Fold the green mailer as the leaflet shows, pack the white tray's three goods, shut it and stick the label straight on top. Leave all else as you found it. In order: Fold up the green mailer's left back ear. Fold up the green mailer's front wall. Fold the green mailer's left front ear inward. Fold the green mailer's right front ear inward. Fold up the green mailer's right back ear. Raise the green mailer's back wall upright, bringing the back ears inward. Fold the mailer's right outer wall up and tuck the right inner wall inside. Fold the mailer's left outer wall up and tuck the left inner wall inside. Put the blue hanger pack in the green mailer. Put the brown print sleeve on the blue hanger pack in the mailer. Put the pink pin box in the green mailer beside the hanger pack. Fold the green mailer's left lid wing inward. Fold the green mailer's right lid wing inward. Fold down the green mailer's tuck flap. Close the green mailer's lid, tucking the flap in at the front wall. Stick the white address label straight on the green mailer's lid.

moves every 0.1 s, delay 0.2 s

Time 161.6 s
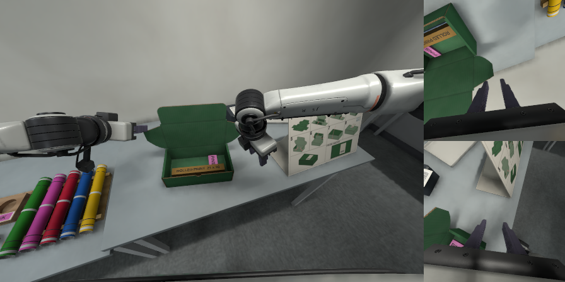C547 R545606331533593517544500410048e592524301 L435587351506565576400499509035e371523259

R498500502500492500540 L498500500495493498512
R497501503500482500500 L496501500490486496500
R496502504500476500500 L495501500487481494500
R495502504500472500500 L494501499484477493500
R494501504501470500500 L494501498483476492500
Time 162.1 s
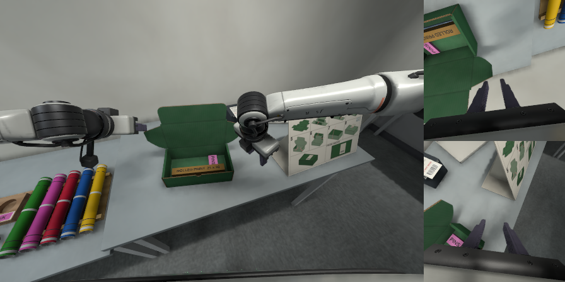C547 R544606332531593521555500417052e594524301 L434587351500570572400502498035e374521263

R494501504501470500500 L495500497483476492500
R493501503500470500500e515497491 L495500497483476493500
R493502503500470499500e514496491 L496500497483476493500
R493502503500471500500e515498490 L497500497483476492500
R493501503500471500500 L498500498484476492500
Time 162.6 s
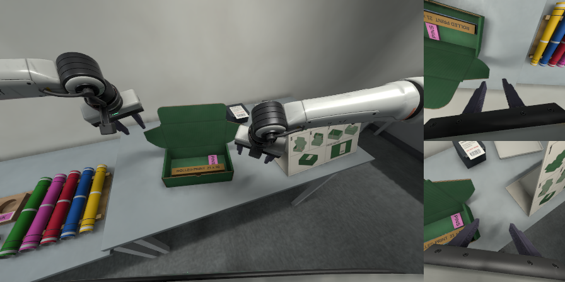C547 R540607334514592536593500464088e601523297 L431587350485591539414508449047e383514275

R493501502501470500500 L498499503488477488500
R493502502501470500500 L498498509493477484500
R493502501500470500500 L497497512495476483500e499506501
R493502501500470500500 L498497514496476483500e499506501
R493502501500470500500 L499497515496476482500e498508501
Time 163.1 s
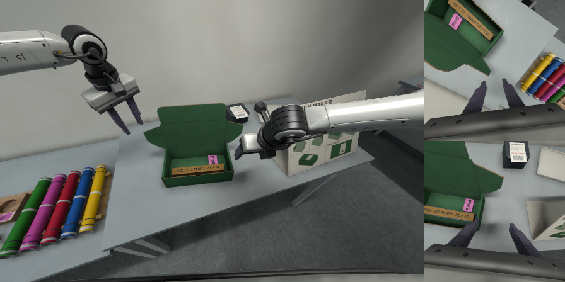C547 R536608335493592538598500519088e610524291 L430586352496599512447508416047e390515282

R492502501500470501500 L498497514496476482500
R492502501500470501500 L498497515496476483500
R493503501500470500500 L498497515496477483500
R492503501501470500500 L499497513497480485500
R492503500501470500500e498503502 L498497510498485489500
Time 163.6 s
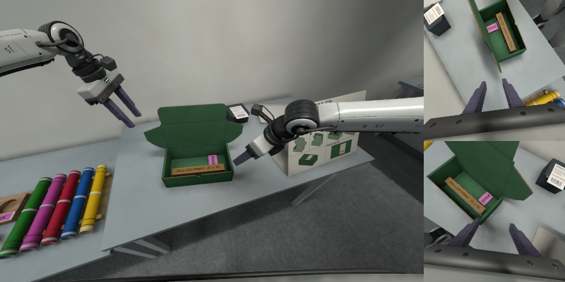C547 R532610336472592528572501569088e616525286 L429585360525596508494510401047e389520283

R493503499500469500500e495504505 L499498506499492494500
R494503500500469501500e495508506
R494503500501470501500e494509507
R494503499501471500500
R495503499500476500500
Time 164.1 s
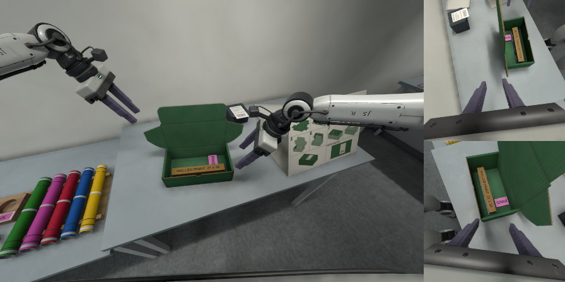C547 R528611336461591509524501597088e614528288 L429584364537592511514506401047e388523283

R497502500500482500500
R499501499501489500500
R499500500501495500500
hold
R500500500
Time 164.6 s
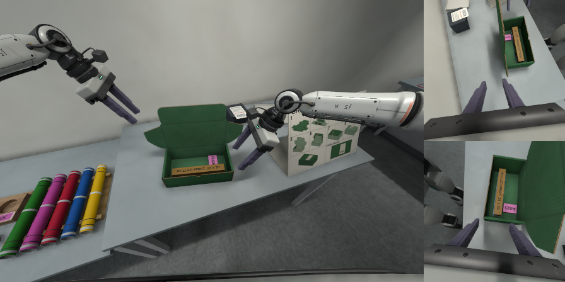C547 R527613336460591496489500599088e610532292 L428584364537592511513507401047e388523282

hold
hold
R495509506 L504511501
R491517512 L508522503
R490521513 L512532505
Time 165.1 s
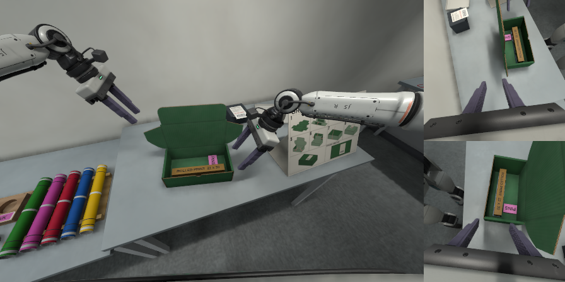C547 R526612336460591496489500599088e610532292 L428584364537592511513507401047e388523283

R493519510 L514535505
R497517505 L512529503
R499515502 L508521502
R501512500 L504512502
R501512500 L502507502
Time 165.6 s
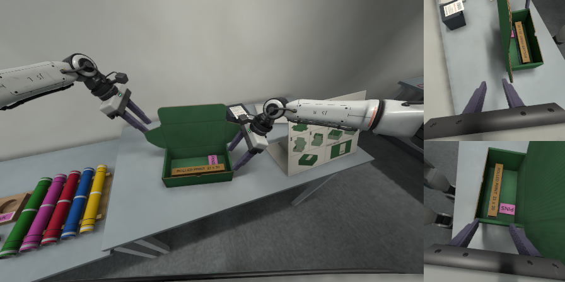C547 R522622341459591495489500599087e603538297 L435600366537592511513507401047e391529286

hold
hold
hold
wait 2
L499501503
hold
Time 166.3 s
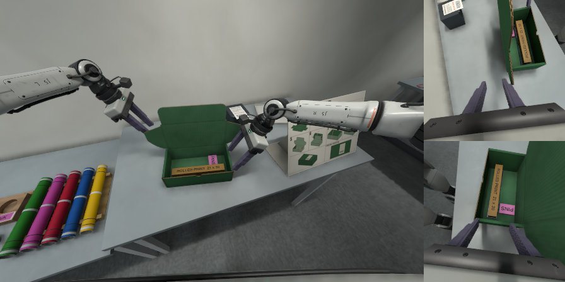C547 R522622341458591495489500599087e604538297 L436603366537592511513507401047e391531287

L500501502499500500500
hold
hold
L501504496498500500500
L503507489496501500500
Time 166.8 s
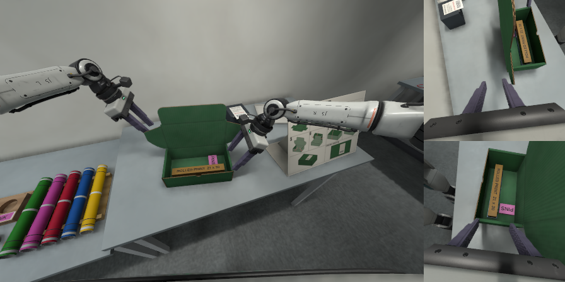C547 R522622341458591495489500599087e604538297 L436602367537592511513506401047e392531288

L504507484496502498500
L506504482496502495500
L511503480498501492500e486502487
L519502480500501490500
L526501485501500488500
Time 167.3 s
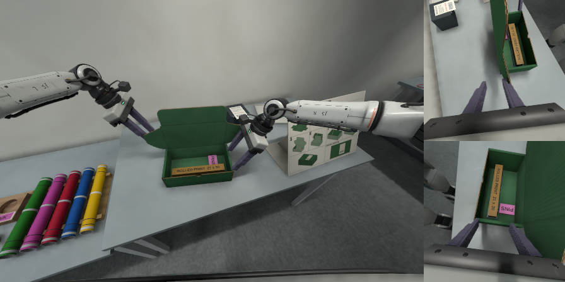C547 R522622341458591495489500599087e604538297 L438604359541591505511500401046e390532285

L532502493501500486500
L534502501501500486500
L532503508501500487500
L530502514501500489500
L527501516501500491469
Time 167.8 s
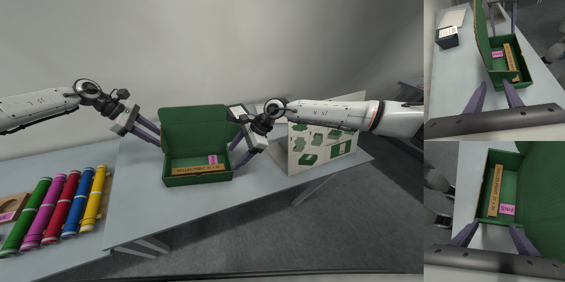C547 R522622341458591495489500599087e604538297 L452605354561579507511500401047e384536281

L522501507501500493500
L515502498500499496500
L507502498
hold
L500502502500500500500
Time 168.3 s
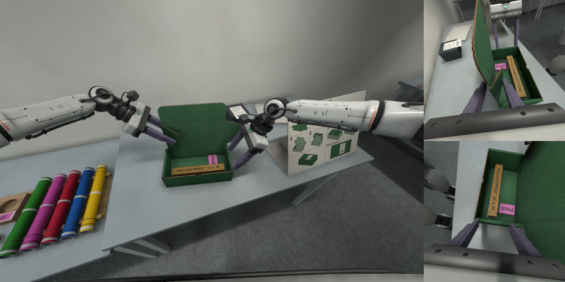C547 R522622341458591495489500599087e604538297 L464605356570571507511500401044e388542284

L499502502500500500492
L499502501500500500484
L499501503
hold
R502510500 L499502503
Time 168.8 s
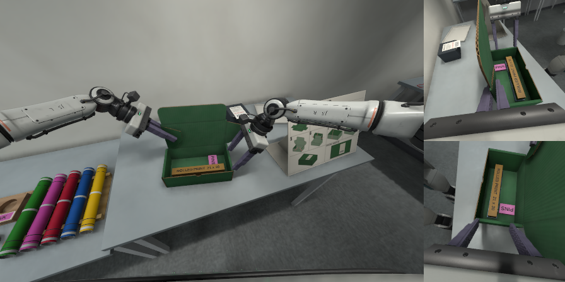C547 R522622341458591495489500599087e604538297 L464605356570571507510499401009e388542284

R507499501 L499503502
R513484502500500498460e508487496 L499504502
R517465502501501499460e513478491
R520454501502501499460
R521451501501501499470
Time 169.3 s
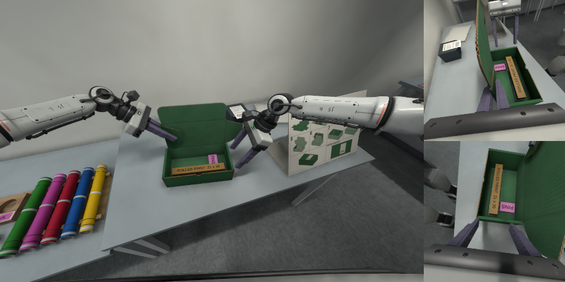C547 R525619341459591495489500599088e605536295 L464605356571571507510499401009e388542283

R520452504501500499500
R518455512501500499500
R516461521501501499500
R509475535502501499500
R502490547
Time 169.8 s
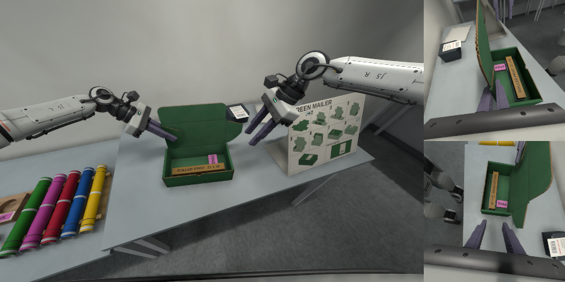C547 R537591345461592499491497600046e613525289 L464605356571571507510500401009e388542283

R496502552501500499500e462501526
R493510551502501499500
R488522543
R485532533
R486534520
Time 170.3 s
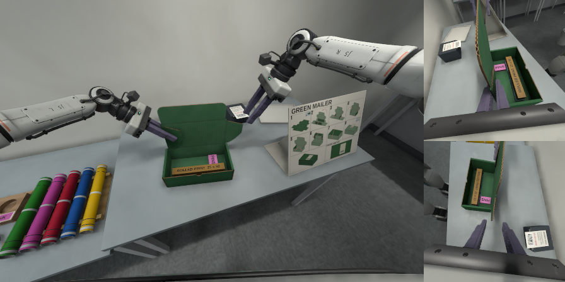C547 R537588369462592502492495600046e597524299 L464605356571571507510499401009e388542283

R489528508
R493518502
R497509501
hold
hold
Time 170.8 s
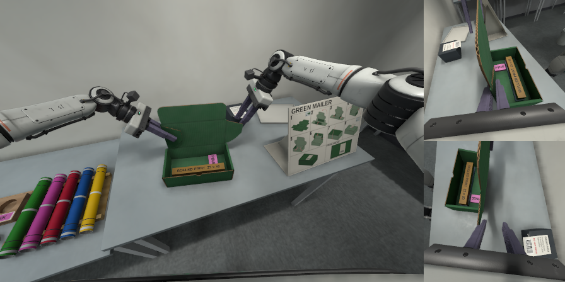C547 R531602376462592502492494600046e584533305 L464605356571571507510500401009e388542283

hold
R498504497499498500500
R497506492497497500500
R498506486495497501500
R499503481495498503500
R494502477497499507500
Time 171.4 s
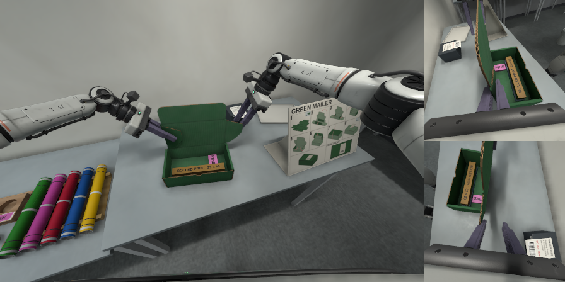C547 R530603374462592499489497599046e584534306 L464605356571571507510499401009e388542283

R487502475498499510500
R478502478498499513500
R471502485497500514500
R468502493498500513500
R467501499498500512500
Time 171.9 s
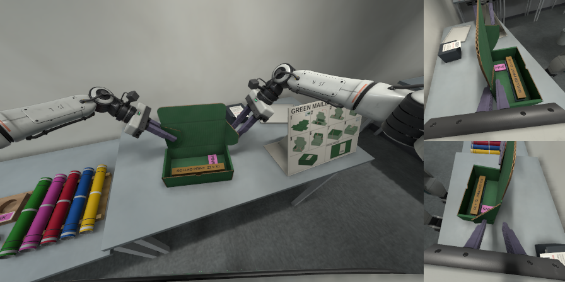C547 R524604362447585494487500599046e594537302 L464605356571570507510500401009e388542283

R468501505498500511500
R471501508499501509470
R478502501500501506500e492506503
R486501494500500504460e501500500
R494501495500500502461e504500498
